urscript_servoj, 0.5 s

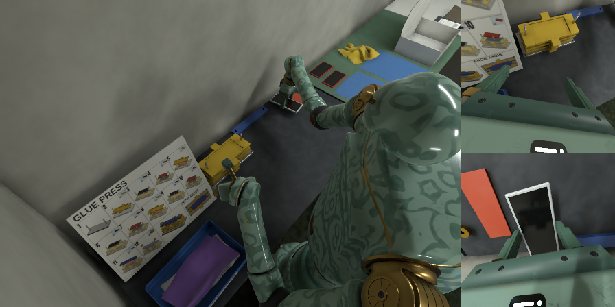R joints 21 31 57 68 137 128 97, 271 -680 48, 0 -1 -100, 41 91 -1, 69. L joints 35 4 -49 111 64 -104 33, 414 -88 181, 28 -55 -78, -89 -46 1, 110. Torso joints 383. Base. Camera 315 383 992, 13 -59 -80, -98 -21 0
servoj([0.3600, 0.5441, 0.9966, 1.1915, 2.3896, 2.2296, 1.6931]) # right
rq_move(94) # right
servoj([0.6175, 0.0785, -0.8540, 1.9296, 1.1209, -1.8146, 0.5757]) # left
rq_move(0) # left
set_torso([0.383])
set_base([0.000, 0.000, 0.0000])

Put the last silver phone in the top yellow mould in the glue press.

servoj([0.3285, 0.5632, 0.9514, 1.2460, 2.3940, 2.3248, 1.6046]) # right
rq_move(141) # right
servoj([0.6169, 0.0794, -0.8538, 1.9312, 1.1210, -1.8144, 0.5757]) # left
